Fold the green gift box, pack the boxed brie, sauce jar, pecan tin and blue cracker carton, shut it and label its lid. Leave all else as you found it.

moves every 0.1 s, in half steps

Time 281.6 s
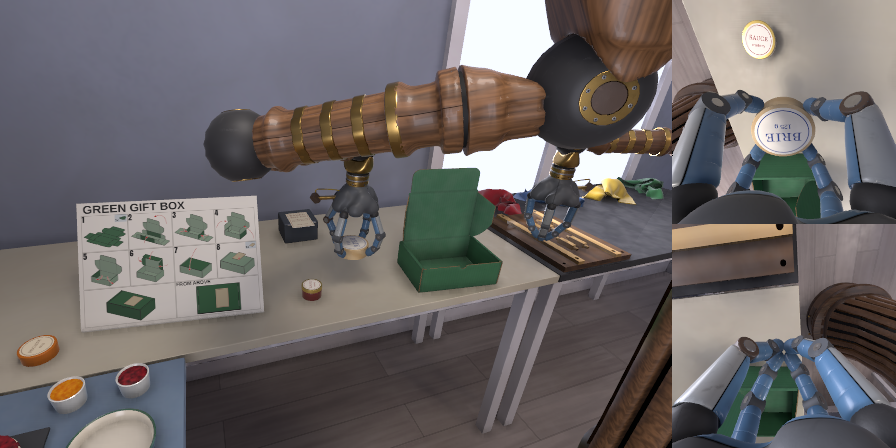C526 R661623501500600500448500415006t500487679i513500679m500513679r487500679e762543478 L519625478499600500415499553083t500550678i552500678m500447679r449500679e467536390

L581494439499500499500e503514497
L578498445e504514504
L576498458e510518518
L579498472499500499500e515518535
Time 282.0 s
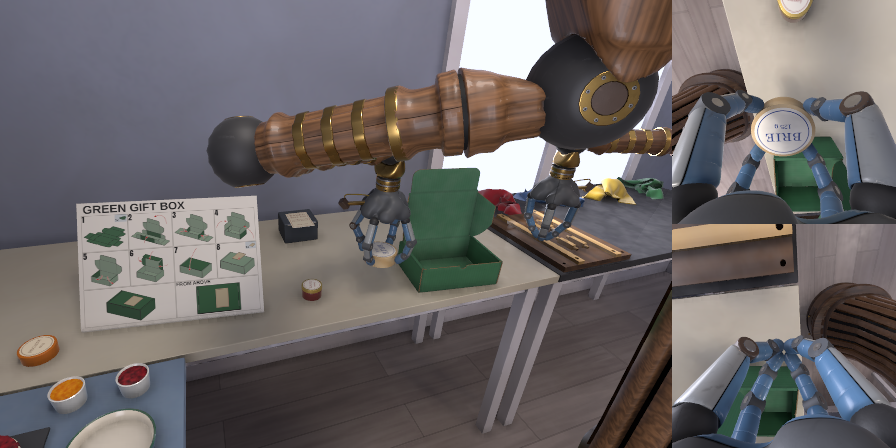C526 R661623501500600500448500415006t500487679i513500679m500513679r487500679e762543478 L537624467499600500415499553083t500550678i552500678m500447679r449500679e468540390

L585496483
L588496492
L588498500
L588498509
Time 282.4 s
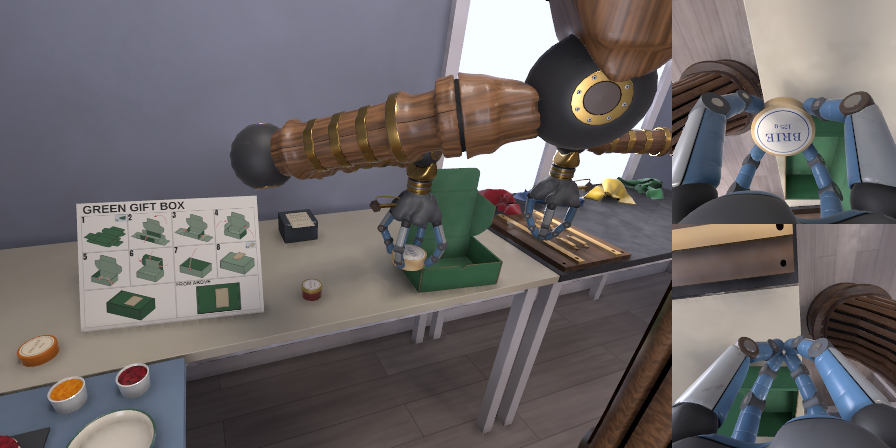C526 R661623501500600500448500415006t500487679i513500679m500513679r487500679e762543478 L556624465499600500415499553083t500550678i552500678m500447679r449500679e474544403

L586498516
L582500526
L576502534
L566502544i480501494
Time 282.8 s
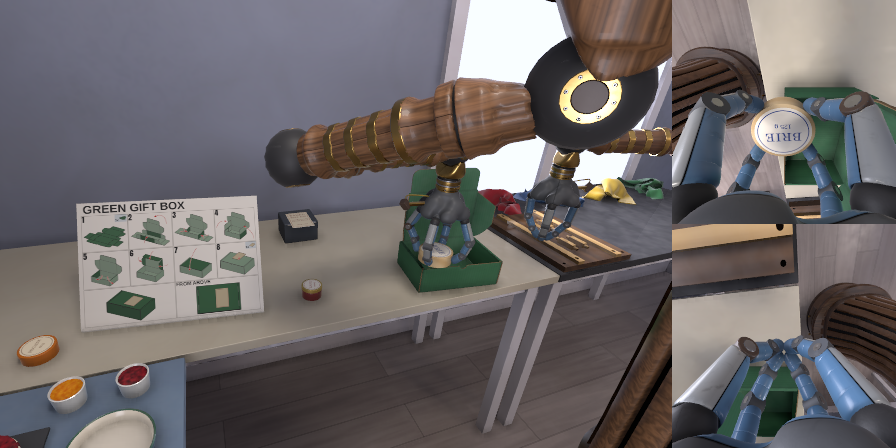C526 R661623501500600500448500415006t500487679i513500679m500513679r487500679e762543478 L575624471499600500415500553083t500550678i552500678m500447679r449500679e485549420

L554504554
L535508564e542500551
L518510567e532494541
L500508557
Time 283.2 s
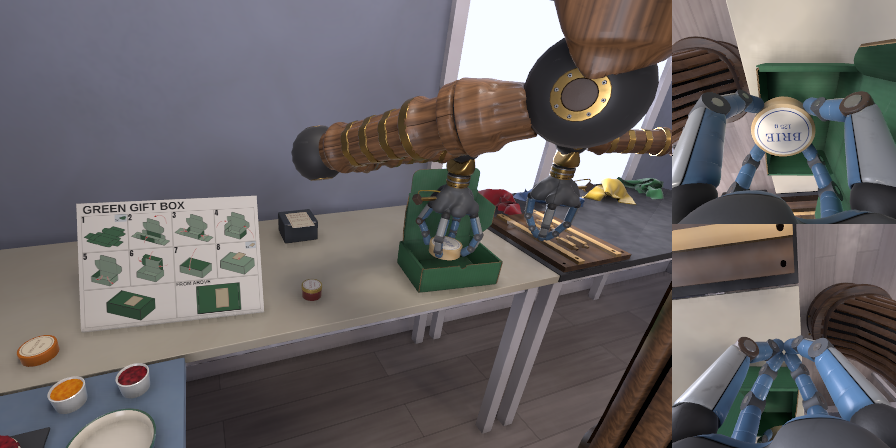C526 R661623501500600500448500415006t500487679i513500679m500513679r487500679e762543478 L584627486499600499415500553083t500550678i552500678m500448679r449500679e495550433

L489506540
L489502520
hold
L499498499501500499500
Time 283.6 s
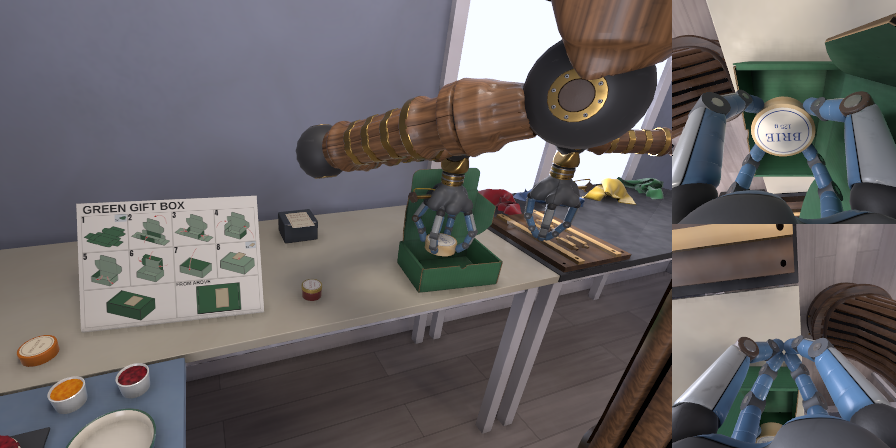C526 R661623501500600500448500415006t500487679i513500679m500513679r487500679e762543478 L582628491500600499415500553083t500550678i552500678m500448679r449500679e496549434

hold
L499502499
L497518500
L496538504
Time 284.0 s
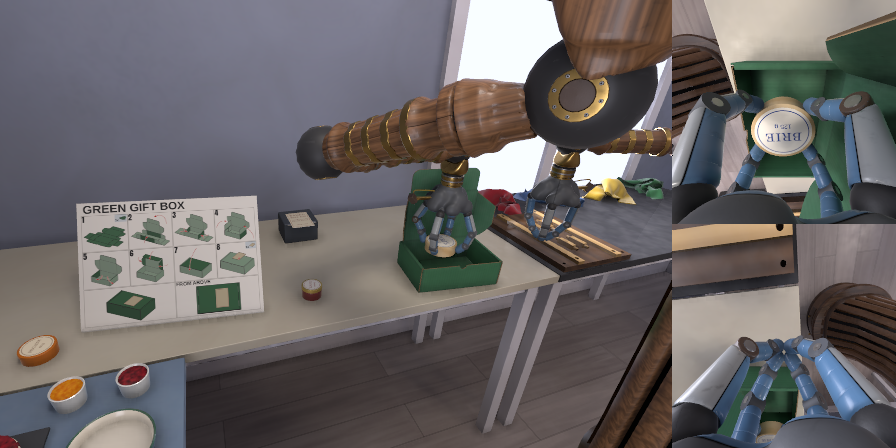C526 R661623501500600500448500415006t500487679i513500679m500513679r487500679e762543478 L582630492500600500415500553083t500550678i552500678m500448679r449500679e496550434

L496554507
L496562507503500500500
L497558503
L497548500
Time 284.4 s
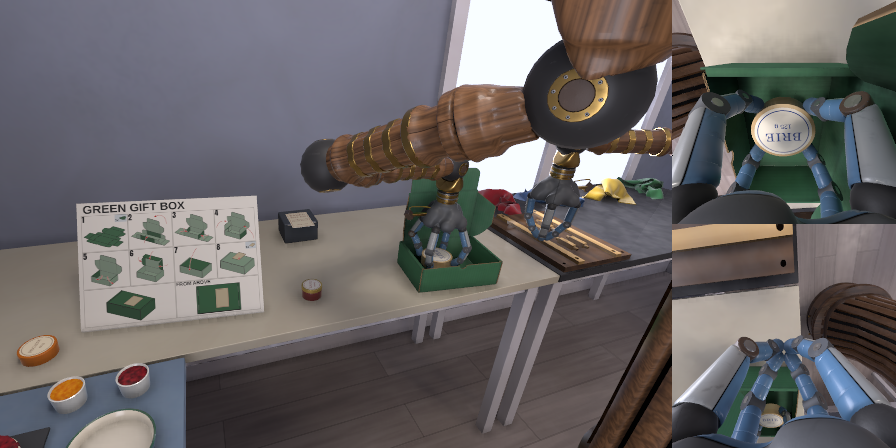C526 R661623501500600500448500415006t500487679i513500679m500513679r487500679e762543478 L581643494500600500415500553083t500550678i552500678m500448679r449500679e498557432

L499538499e510514501
L499528499
L499520499
L500514497
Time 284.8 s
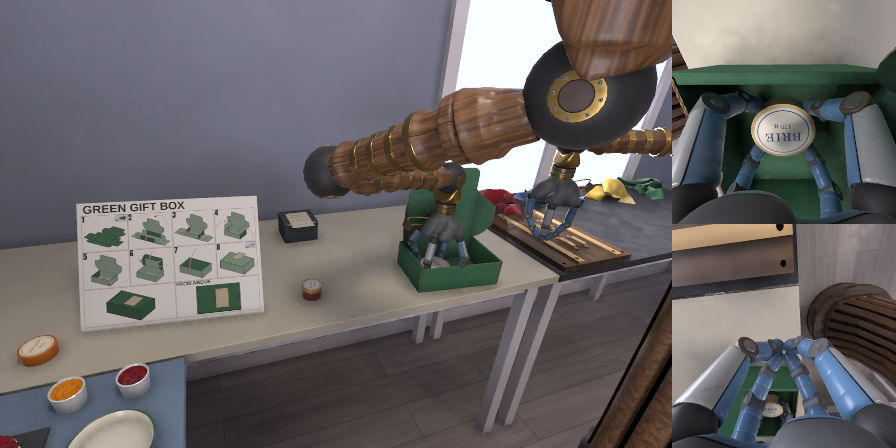C526 R661623501500600500448500415006t500487679i513500679m500513679r487500679e762543478 L581650494500600500415500553083t500550678i552500678m500448679r449500679e500560432

L500508497
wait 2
Lt500493498i490500497m500511497r511500497
Lt500499500i499500500m500500501r501500500
Lt500501500i501500500m500499500r499500500
Lt500502500i501500500m500499500r498500500
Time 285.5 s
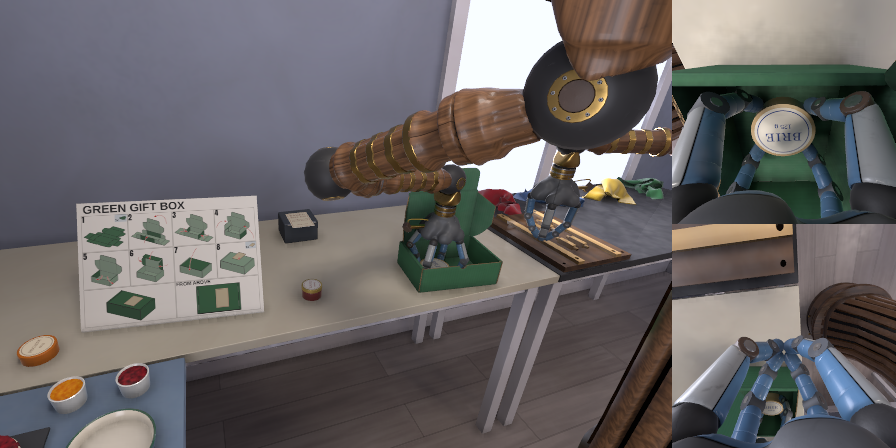C526 R661623501500600500448500415006t500487679i513500679m500513679r487500679e762543478 L581651494500600500415500553086t500552679i553500679m500446679r447500679e500560432

Lt500502500i502500500m500498500r498500500
Lt500502500i502500500m500498500r498500500
Lt500508500i508500500m500492500r492500500
Lt500508500i507500500m500494500
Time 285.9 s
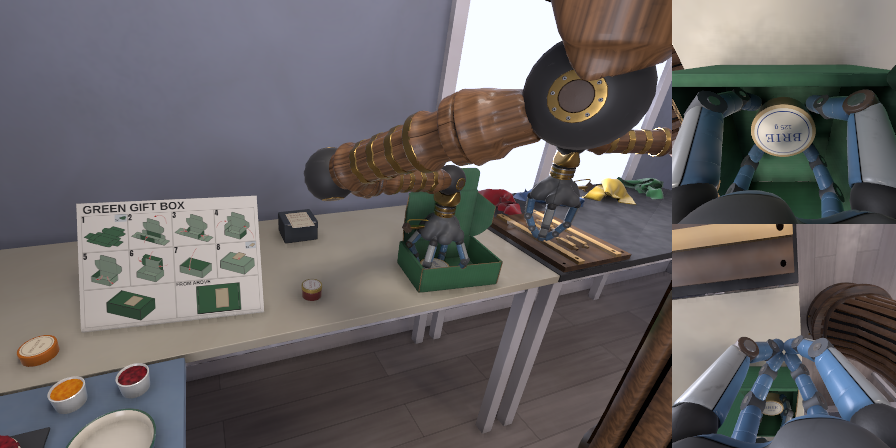C526 R661623501500600500448500415006t500487679i513500679m500513679r487500679e762544478 L581652494500600500415500553097t500558679i558500679m500441679r442500679e500560432

hold
hold
Lm500499500
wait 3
L500490497
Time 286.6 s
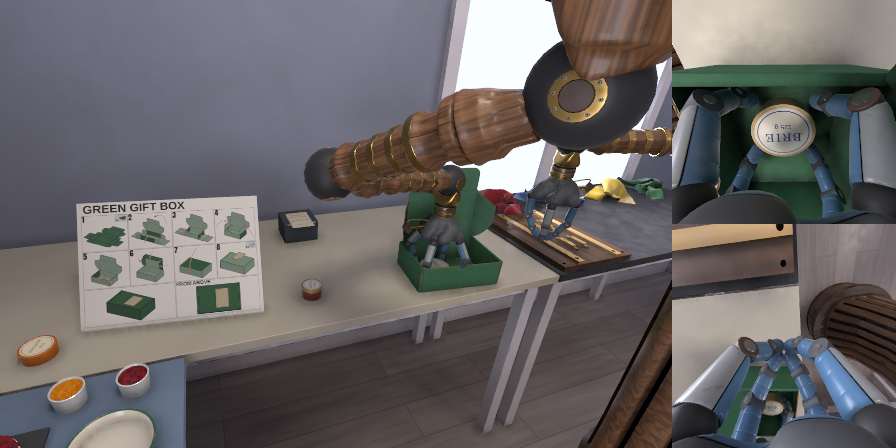C526 R661623501500600500448500415006t500487679i513500679m500513679r487500679e762543478 L581651494500600500415500553103t500561679i561500679m500439679r439500679e500560432

L499474496
L499458496
L499446496
L500432494
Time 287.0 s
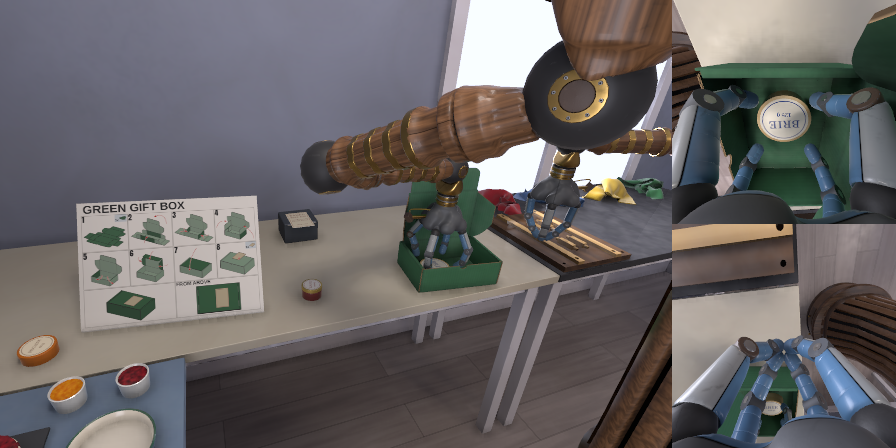C526 R661623501500600500448500415006t500487679i513500679m500513679r487500679e762543478 L581641494500600501415499553103t500561679i561500679m500439679r439500679e498557432

L501418490e489460511
L507426476
L514454455
L514480438
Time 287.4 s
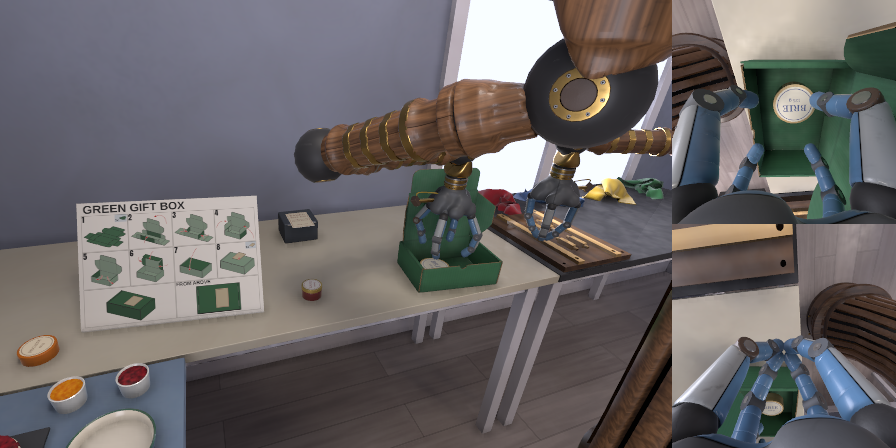C526 R661623501500600500448500415006t500487679i513500679m500513679r487500679e762543478 L584628487500600501415499553103t500561679i561500679m500439679r438500679e495551432

L503490429
L483494429
L462496436497500500500
L441496449e452486446
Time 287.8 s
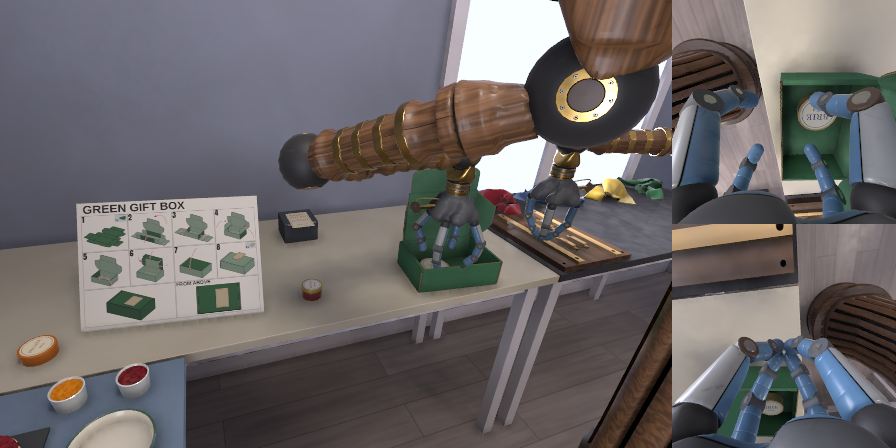C526 R661623501500600500448500415006t500487679i513500679m500513679r487500679e762543478 L579627472500600501415500553103t500561679i561500679m500438679r438500679e489552424

L424496460
L415494469
L411494473
L410496483
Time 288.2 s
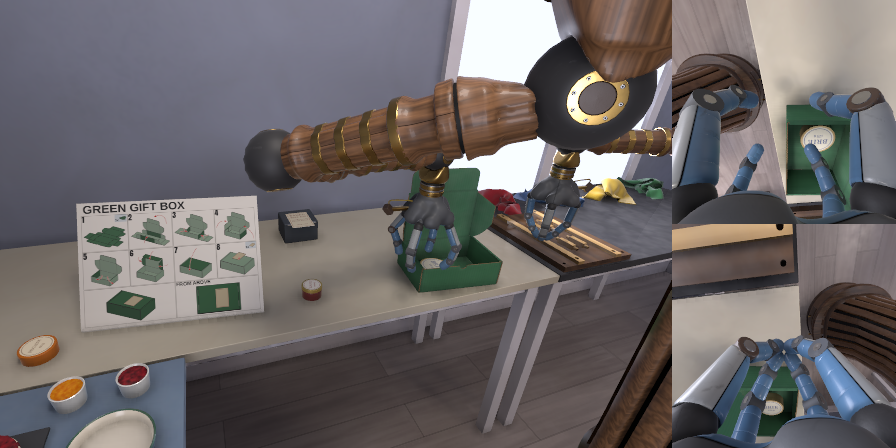C526 R661623501500600500448500415006t500487679i513500679m500513679r487500679e762544478 L560626466500600501415500553103t500561679i561500679m500438679r438500679e476547407

L412496488
L415496491
L421496494
L419496498
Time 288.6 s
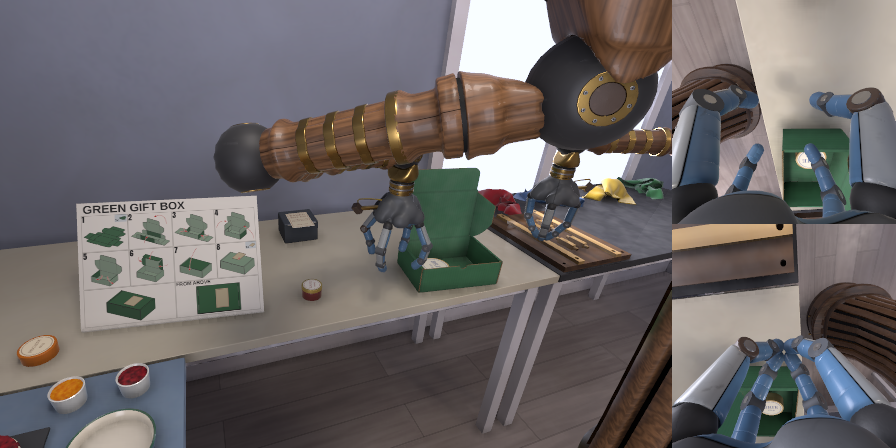C526 R661623501500600500448500415006t500487679i513500679m500513679r487500679e762544478 L541625465500600500415500553103t500561679i561500679m500438679r438500679e469542392

L414496501e479468453
L408498501501498501500
L402504498501492501500
L402510496500486500500
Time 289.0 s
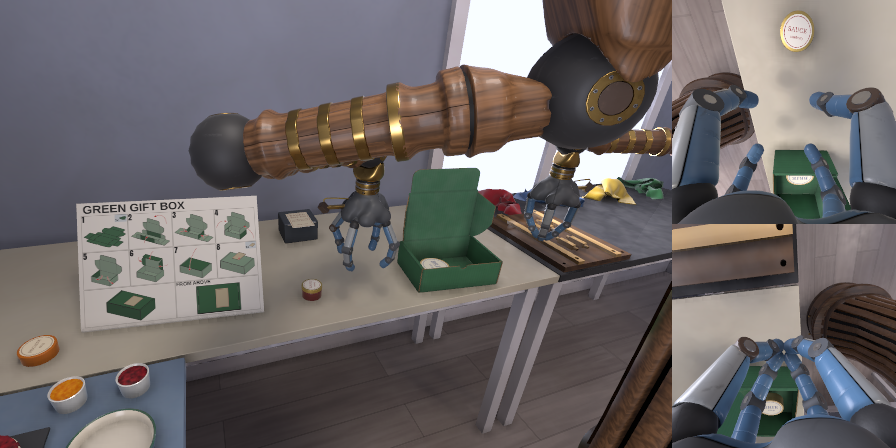C526 R661623501500600500448500415006t500487679i513500679m500513679r487500679e762543478 L520626465500600500413500549103t500561679i561500679m500438679r438500679e465536380

L402516493500482500500
L405520490501480501500
L405522487500478503500
L414518490499480501500
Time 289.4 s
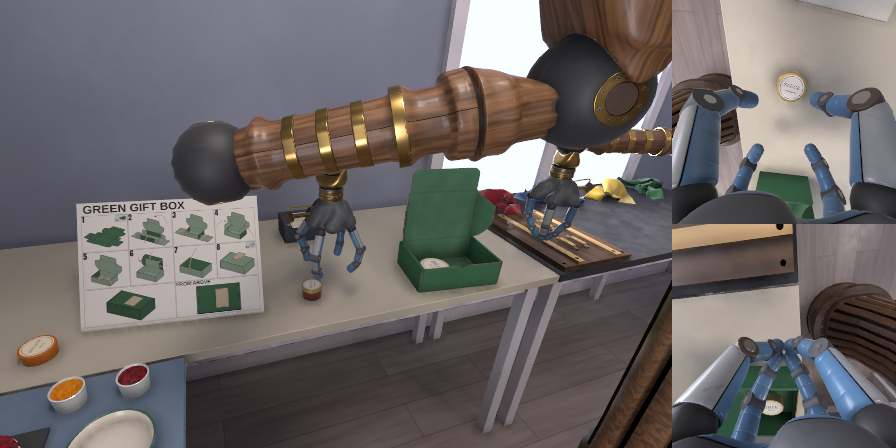C526 R661623501500600500448500415006t500487679i513500679m500513679r487500679e762543478 L498631463500600500406500535103t500561679i561500679m500438679r438500679e463537368

L431514493500484500500
L455508494501490501500e499498487
L482502496
hold
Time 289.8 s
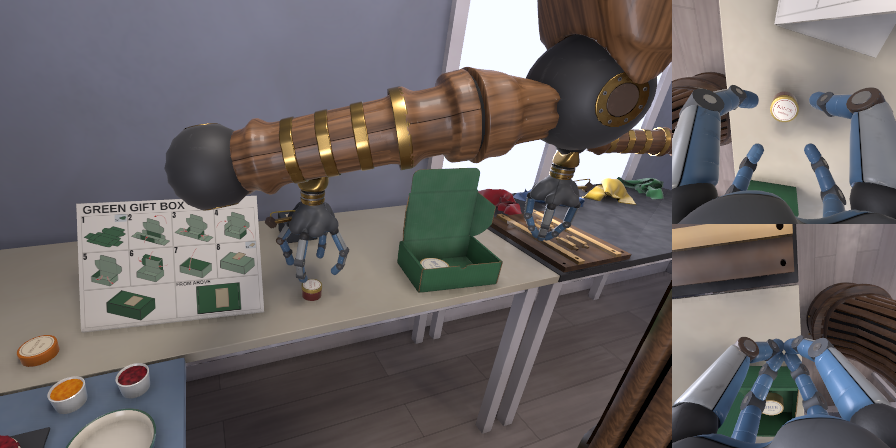C526 R661623501500600500448500415006t500487679i513500679m500513679r487500679e762544478 L490633462500600500404500530103t500561679i561500679m500438679r438500679e463537364

hold
hold
L500516500t500497500i498500500m500503500r503500500
L499534499500498500500t500495500i495500500m500505500r505500500
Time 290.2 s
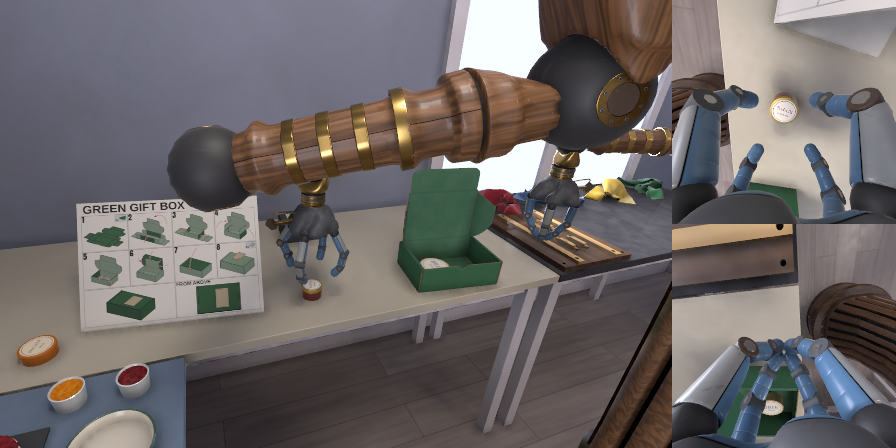C526 R661623501500600500448500415006t500487679i513500679m500513679r487500679e762543478 L490635462500600500404500529101t500560679i561500679m500440679r440500679e463538364

L499548499m500505500r505500500
L499554501t500495500i495500500m500505500r505500500
L500550500t500495500i495500500m500505500r505500500
L501540499t500495500i495500500m500505500r505500500
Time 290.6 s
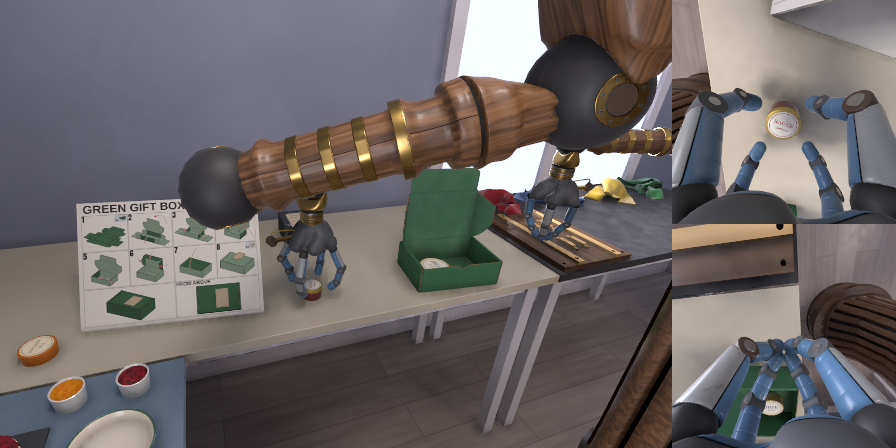C526 R661623501500600500448500415006t500487679i513500679m500513679r487500679e762543478 L489647462500600500404501529088t500553679i555500679m500446679r446500679e465544365

L501532499t500495500i495500500m500505500r505500500
L500524497t500495500i495500500m500505500r505500500
L500512497t500495500i495500500m500505500r505500500
L501502499501500501500t500495500i496500500m500505500r505500500
